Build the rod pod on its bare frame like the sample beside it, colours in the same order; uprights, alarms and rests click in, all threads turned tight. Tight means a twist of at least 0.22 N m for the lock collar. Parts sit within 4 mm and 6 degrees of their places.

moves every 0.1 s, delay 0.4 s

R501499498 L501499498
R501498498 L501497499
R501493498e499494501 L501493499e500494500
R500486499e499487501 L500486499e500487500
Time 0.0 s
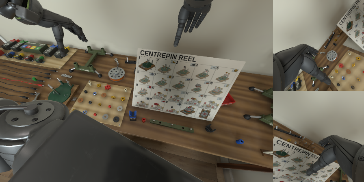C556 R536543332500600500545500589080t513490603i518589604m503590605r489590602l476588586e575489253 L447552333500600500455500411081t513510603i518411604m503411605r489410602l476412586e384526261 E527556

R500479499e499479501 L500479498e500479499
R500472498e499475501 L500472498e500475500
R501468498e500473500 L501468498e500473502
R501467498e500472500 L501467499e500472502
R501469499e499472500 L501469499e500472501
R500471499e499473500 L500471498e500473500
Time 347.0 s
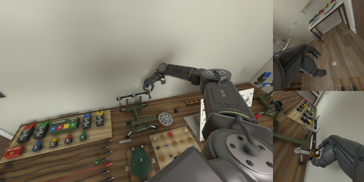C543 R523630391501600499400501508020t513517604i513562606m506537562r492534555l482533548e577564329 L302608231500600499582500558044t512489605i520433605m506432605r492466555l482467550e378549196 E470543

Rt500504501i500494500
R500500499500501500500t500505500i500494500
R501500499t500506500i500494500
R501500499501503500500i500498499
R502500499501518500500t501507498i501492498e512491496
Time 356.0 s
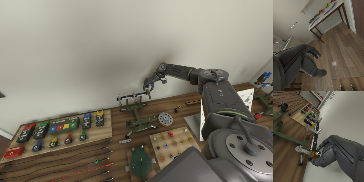C543 R523630391500600500400500504020t512517604i512562605m505537562r491534554l482534548e577564329 L302609231500600499582500558044t512489605i520433605m506432605r492466555l482467550e379549196 E470543

R501500499501502500500t500504500i500495500
R502500499501510500500t500501500i500497500
R502500499501529500500t501508498i502491497m500500499r500500499l500500499
R502500499500546499500t502514496i503485495m500500497r500500497l500500498
R502500499500554500500t502517495i502483494
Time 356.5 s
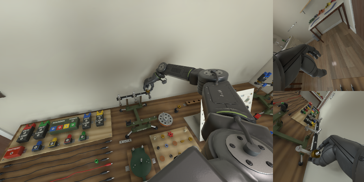C543 R523630391501600499400501504014t512520604i512558605m505536562r491533556l482533550e577564329 L302609231500600499582500558044t512489605i520433605m506432605r492466555l482467550e378549196 E470543

R501500499501553501500i502482494m500500497l501500498e514478494
R501499498501551502500m500500497r500500498l501501498
R500499498501550501500i503483495r500500498
R500499498501554501500m500500497r500500498l500500498
R501499499501560501500
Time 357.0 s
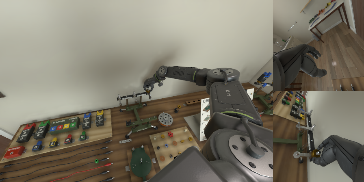C543 R523631391503600499410503544012t512522604i513557605m505537560r491533553l482533548e584560326 L302609231501600499582500558044t512489605i520433605m506432605r492466555l482467550e378549196 E470543

R501499500502565501500t505515496m500500498r500500498l500500498
R501499500502567500500m500500498r500500498e466503518
R501499500502567499500
R500499500501562499500
R500499499501544499500m500501499r500501499l500501499
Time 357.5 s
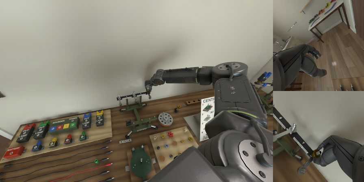C543 R523630390501600498464502593011t511523604i513557605m506537556r492533551l482533545e585555326 L302608231500600499582500558044t512489605i520433605m506432605r492466555l482467550e378549196 E470543

hold
R501499498500509499500
hold
Rr500501499
hold
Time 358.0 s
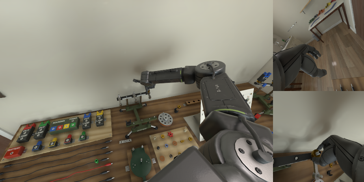C543 R523631391500600500548500588012t513522604i514556605m506537553r492533549l482534544e572557332 L302609231500600499582500558044t512489605i520433605m506432605r492466555l482467550e379549197 E470543

hold
Rt502512497i501488497
R501499499500496500500t501503499i500496499
R501499499500478500500t500499500i500501500
R501499499500458500500t500499500i500501500e529494489
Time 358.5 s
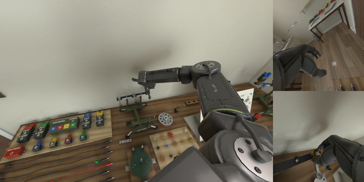C543 R523631391501600500555500584012t513522604i514556605m505538553r492535548l482535543e570558333 L302609231500600499582500558044t512489605i520433605m506432605r492466555l482467550e378549196 E470543

R502500499500442500500t500498500i500501500
R502500498499436501500t500498500i501502500
R502500498499435501500t500497500i501503500e531495485
R502499499499436501500i500502500m500500501r500499501l500500501
R502499500500440501500
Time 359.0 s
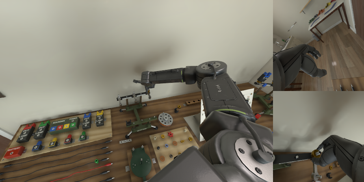C543 R523630391501600500530500595015t513520604i513559606m505538553r492535547l482535543e574557331 L302609231501600499582500558044t512489605i520433605m506432605r492466555l482467550e379549196 E470543

R502498501501445501500r500500501
R501498501501449502500
R501498501501449502500
R500498501501445502500
R500498500501440502500
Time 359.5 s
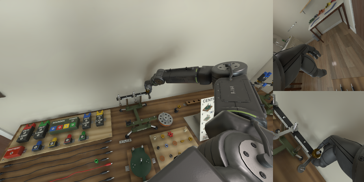C543 R523631390502600498444503583020t513517604i513561606m505538554r492534548l482535544e585554326 L302608231500600499582500558044t512489605i520433605m506432605r492466555l482467550e378549197 E470543

R499498498500452503500
R498499498500470503500
R499499498
Rm500499504r500499502l500500501
Rm500500505r500498503l501498503
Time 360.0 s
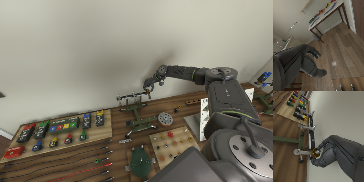C543 R523630391502600500402502522020t513517604i513562606m505538554r492535549l482535544e581561327 L302608231500600499582500558044t512489605i520433605m506432605r492466555l482467550e378549197 E470543

Ri500501500m500500505r500499505
Rt500504500i499495500m500500505r500500505l500499505
R501500500500501500500
R501500499500502499500t500504501i500494500
Rt500504500i500499499
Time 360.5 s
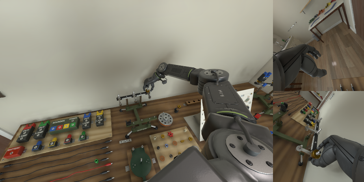C543 R523630391500600500400500504020t513517604i513561606m505537558r492533551l482533546e577564329 L302608231500600499582500558044t512489605i520433605m506432605r492466555l482467550e378549196 E470543

R501499499501510500500t500502500i500495499
R502500499501530499500t501509497i502489497m500500499r500501499l501500499
R502500500501547499500t502515496i503482495m500500497r500500497l501500498
R502499499501555500500t502517495i503481494e522478490
R501499498501553502500m500500497l501500498
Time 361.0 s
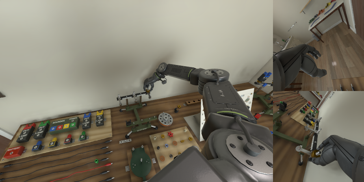C543 R523630391501600500400501506014t513521605i513558605m506537562r492533555l482533550e577564329 L302608231500600499582500558044t512489605i520433605m506432605r492466555l482467550e378549196 E470543

R500499498501551502500m500500497r500500498l500500498e507485496
R500499498501550502500r500500498l500500498
R500499499501555501500t504515495m500500497r500500498l500500498
R501499500502561500500
R501498500502567500500t505515496m500500498r500500498l500500498
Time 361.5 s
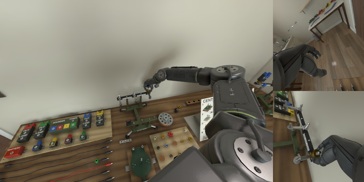C543 R523631391502600500423502564012t512522604i514556605m506537558r492533553l483533548e585558326 L302609231501600499582500558044t512489605i520433605m506432605r492466555l482467550e379549197 E470543

R501498500502570500500m500500498r500500498e462503520
R500498500502571500500
R500499499502568499500e445497523
R500499498501550499500m500501499r499501499l500501499
R500498498501529498500
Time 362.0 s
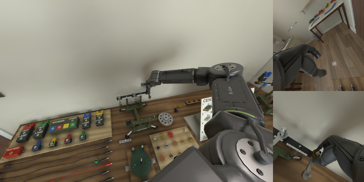C543 R523630391500600499495501600012t513522604i514556605m506537555r492533550l482533545e583556327 L302608231500600499582500558044t512489605i520433605m506432605r492466555l482467550e378549196 E470543

hold
hold
Ri501483494r500501499l500501499
R501499499
hold
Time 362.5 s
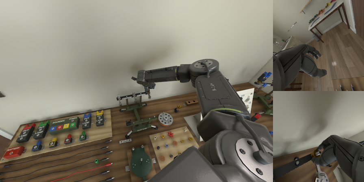C543 R523630391500600501563500578013t513521604i514556605m506538553r491534548l482534544e568556333 L302608231501600499582500558044t512489605i520433605m506432605r492466555l482467550e379549196 E470543

hold
hold
hold
R501498499t501510498i501491498r500501500e497497501
R501498499500496500500t500501500i500499500r500501500e500493500
R501499499500477500500t500499500i500501500r500499500e514492497
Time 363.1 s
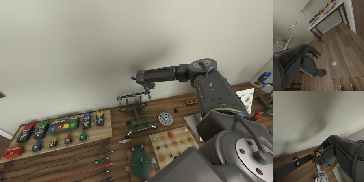C543 R523630391501600500564499577013t514521604i512555605m506538553r491535547l482535543e566556334 L302608231500600499582500558044t512489605i520433605m506432605r492466555l482467550e378549196 E470543

R502499499499456500500t500499500i500501500r500499500
R502499499499439501500t500498500i500501500
R502499498499432501500t500497500i500502500e543496481 Le500499503
R502499498500430501500t500496500i500503500
R501500498500430501500t500498500
R501499499500436501500m500499502r500500502l500500501e518504491
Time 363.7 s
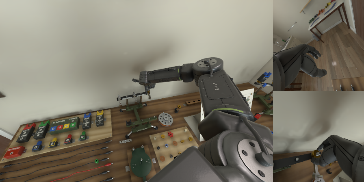C543 R523630391501600500540500592016t514519605i512558606m506538553r492535547l482535543e571554333 L302609231501600499582500558044t512489605i520433605m506432605r492466555l482467550e379549196 E470543

R501498501501444501500
R502498502501450502500
R501498502501451502500m500500501l500500501
R501498501501447501500
R500498499500440502500m500500503r500500502l501498502
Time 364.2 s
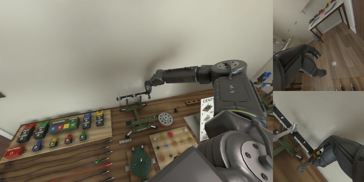C543 R523631390502600498448503585021t513516605i512562606m506537554r492534548l481535543e584553326 L302608231500600499582500558044t512489605i520433605m506432605r492466555l482467550e378549197 E470543

R499498498500447503500m500500504r500500503
R498498498500465503500t499500500l500500501
Ri501500500m500500502l500500501
Rm500500502r500500502l500499502
Rm500500503r500499503l501499502
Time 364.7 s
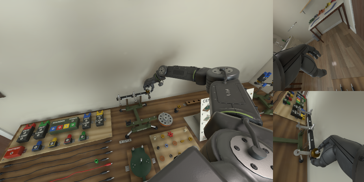C543 R523630391503600500404503527021t513516605i512562606m506537557r492534550l482534545e582560327 L302608231500600499582500558044t512489605i520433605m506432605r492466555l482467550e378549197 E470543

Rl501499502
R501497499i500501500r500500502
R501486497r500500501l500500501
R503476492l500500501
R509477476
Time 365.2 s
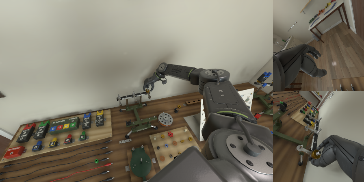C543 R523630391500600500400500506021t513516605i513562606m506537561r492534554l482533548e578563329 L302608231500600499582500558044t512489605i520433605m506432605r492466555l482467550e378549197 E470543

R514487462l500500501e537487479
R515504459e533493480
R513516466
R510519479
R509516491
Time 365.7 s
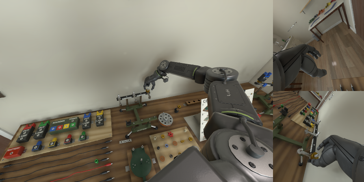C543 R524624387501600500400501506021t513516605i513563606m506537562r492534555l482532549e582561327 L302609231501600499582500558044t512489605i520433605m506432605r492466555l482467550e379549196 E470543

R509509499
R509504501
hold
hold
hold
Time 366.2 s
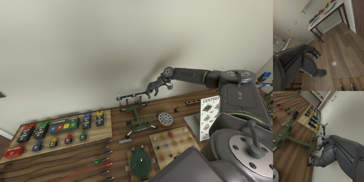C543 R528629377501600500400500506021t513516605i513563606m506537562r492534555l482532550e591559321 L302608232500600499582500558044t512489605i520433605m506432605r492466555l482467550e378549197 E470543

hold
hold
hold
R499487500
R496477503
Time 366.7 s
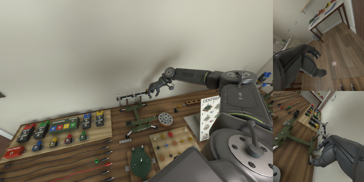C543 R530630377500600500400500506021t513516605i513563606m506537562r492534555l482532550e592560321 L302608231500600499582500558044t512489605i520433605m506432605r492466555l482467550e378549197 E470543

R489476515
R484485529500500501500
R481498537
R482510537
R487518525
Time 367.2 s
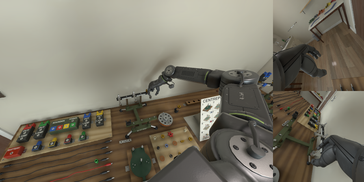C543 R529626378500600500400500506021t513516605i513563606m506537562r492534555l482532550e592559321 L302608231500600499582500558044t512489605i520433605m506432605r492466555l482467550e378549197 E470543

R494521512e477510511
R499516503
hold
hold
R501500499
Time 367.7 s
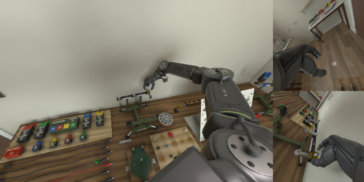C543 R523627390500600499400500506021t513516605i513563606m506537562r492534555l482532550e580562328 L302609231501600499582500558044t512489605i520433605m506432605r492466555l482467550e379549196 E470543

hold
hold
Rt500505500i500494500
R501500499500501500500
Rt500505500i500494500
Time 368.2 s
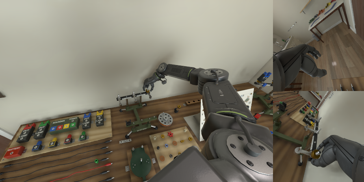C543 R522630391500600500400500506021t513516605i513563606m506537562r492534555l482532550e577563329 L302609231500600499582500558044t512489605i520433605m506432605r492466555l482467550e378549197 E470543

R501500499500502500500t500505500i500495500
Rt500501499i500497499
R501500499500505500500t501510497i501488496m500500499r500500499l500501499
R501500499500520499500t502520494i503480493m500500497r500500497l501501498
R501500499500538499500t503526491i504476490
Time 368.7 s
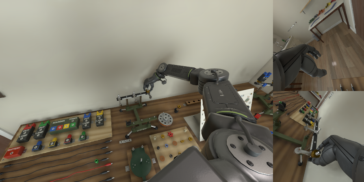C543 R522630391500600500400500507014t513520605i513558606m506537562r492534555l482532550e577563329 L302609231500600499582500558044t512489605i520433605m506432605r492466555l482467550e378549197 E470543

R501499498500549500500m500500497l501500498e523479489
R501499498501552501500i503476490m500500497r500500498l500500498
R500499498500549502500r500500498l500500498e508482496
R500499498500546502500m500500497r500500498l500500498
R499500499500546501500t507524492r500500498
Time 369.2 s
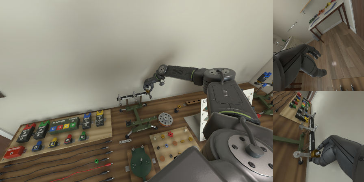C543 R523631391502600500405502532012t512522604i514555605m506537559r492534553l483533548e581562328 L302609231501600499582500558044t512489605i520433605m506432605r492466555l482467550e379549196 E470543

R500499499500550500500
R500499500501555500500t511523492i500476490m500500498r500501498l500501498
R501499500502558500500
R501499500502552500500e476503513
R501499500501543500500
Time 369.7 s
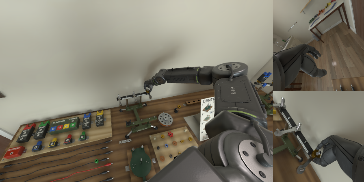C543 R522631391500600499447501585011t508523604i517555605m506537555r492534550l482533545e585555325 L302609231500600499582500558044t512489605i520433605m506432605r492466555l482467550e378549197 E470543

R500499499500535499500t504524491i504477491m500501499r499501499l500501499
R500499499500531499500e474499512
R500499499500529499500
R500499499500528499500
R501499499500521499500
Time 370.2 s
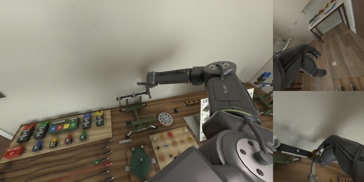C543 R522631391499600500514500599012t515522604i512555605m506537553r492534548l482534543e579556329 L302609231500600499582500558044t512489605i520433605m506432605r492466555l482467550e378549197 E470543

hold
R501499499
R501499499499502500500
hold
hold
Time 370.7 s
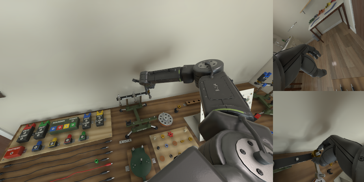C543 R522631391500600501548499587012t511522604i513556605m506538552r491535547l482535543e571556332 L302609231500600499582500558044t512489605i520433605m506432605r492466555l482467550e378549197 E470543

hold
Rt504514496i501486496
R501499499500500500500t500501500i500499500
R501499499500499500500t500499500i500501500
R501499499500495500500t501499500i501501500
R501499499500477500500t501498500i500501500e513496496
R501500499500457500500t501498500i500502500
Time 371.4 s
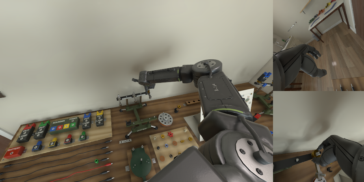C543 R522631391500600500551500586013t511522604i513556605m506538552r491535547l482535543e570556333 L302609231500600499582500558044t512489605i520433605m506432605r492466555l482467550e378549197 E470543

R502500499500441500500t501496500i500504500m500499503r500500501l500499501
R502499499500435501500t501497500i500504500m500499505r500499505l500498505
R503499499500436501500t501498500i499502500l500499504e527496486 Le500499503
R502499499500439501500m500500505
R501499500501444501500m500500505r500500502l501499502
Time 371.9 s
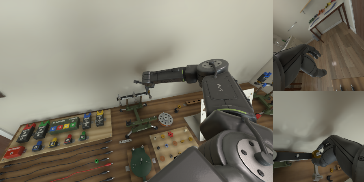C543 R522631391501600499524500597017t511519604i513559606m506538552r491535547l482535543e574555331 L302609231501600499582500558044t512489605i520433605m506432605r492466555l482467550e379549196 E470543

R501498501501448502500r500500502l501499503e504509497 Le500500502
R501498502501449502500
R501498501501448502500m499500501r500500502
R500498500501456502500
R499498499501472502500
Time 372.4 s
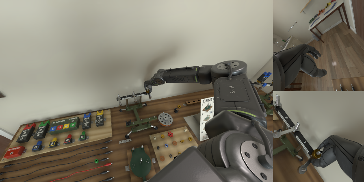C543 R522631391502600498441502581020t512516604i512562606m506537561r491534553l482533548e584554326 L302609231500600499582500558044t512489605i520433605m506432605r492466555l482467550e378549197 E470543

R500498499501487502500
R500499499
hold
hold
R501499499t500503500i500495500
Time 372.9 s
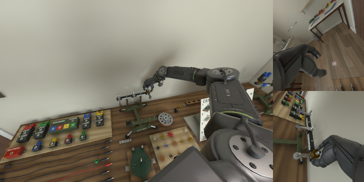C543 R522631391500600500406500535021t512516604i512562606m505537562r491534555l482533550e583561327 L302608231500600499582500558044t512489605i520433605m506432605r492466555l482467550e378549197 E470543

R501499498500501500500t500505500i500494500
R501499498500502500500i500494499
Rt500504500i500494499
R501500498500502500500t501500500i500497499
R501500498500503500500t502509498i502489497m500500499r500500499l500500499
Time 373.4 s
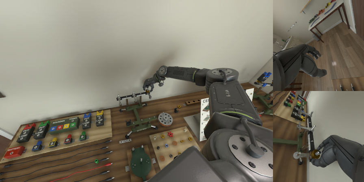C543 R522631391500600500406500533018t512518604i513560606m505537562r491534555l482533550e582561327 L302609231500600499582500558044t512489605i520433605m506432605r492466555l482467550e378549197 E470543

R501499498500510500500t502519494i503480493m500500497r500500498l500500498
R501499499500518500500t503525491i504475490l501500498
R501499499500524500500t503524492i504476491m500500497r500500498l501501498
R501499499500527500500m500500497r500500498l501501498
R501499498500528500500t505523492r500500498
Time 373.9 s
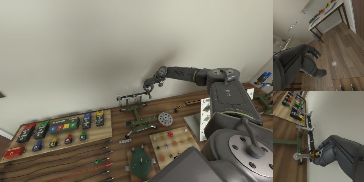C543 R522631391500600500407500536013t512521604i513556605m505537561r491534555l482533549e583561326 L302609231500600499582500558044t512489605i520433605m506432605r492466555l482467550e378549197 E470543

R501499499500528500500t507523492m501500497r500500498l500500498
R502499499500529500500
R502499499500528500500t511523492m500500498r500500498l500500498
R502499499500523500500
R502499499500517500500t513523492m500501498r500501498l500501498
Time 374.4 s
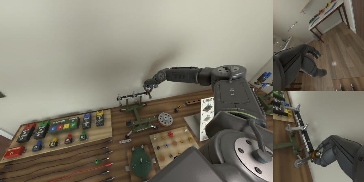C543 R523631391501600500424501565011t507522604i515555605m505537557r492534551l483534546e586557325 L302609231500600499582500558044t512489605i520433605m506432605r492466555l482467550e379549197 E470543

R502499499500513500500
R501499499500497500500t515524491r500501498
hold
Rt516524491r500501499l500501500
hold
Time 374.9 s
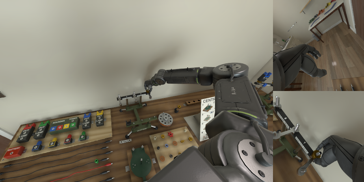C543 R523631391500600500449500586011t506523603i515555605m505538553r492535549l482534543e586555325 L302609231501600499582500558044t512489605i520433605m506432605r492466555l482467550e379549196 E470543

hold
R501499498500500500500t510515496i500485495
Rt502503500i500497500
R501499498500499500500t500499500i500501500
R501500499500497500500t500499500i500501500
